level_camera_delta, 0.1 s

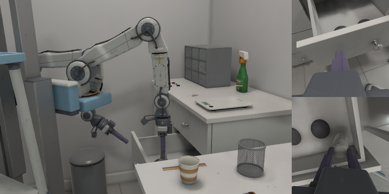R 60 529 1069, 0 100 0, -10 0 -99, 29. L -123 563 1290, 77 64 -2, -2 0 -100, 0. Camera 692, -1 24 97, 100 3 0

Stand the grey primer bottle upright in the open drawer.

R500501500500500500491 L500500500
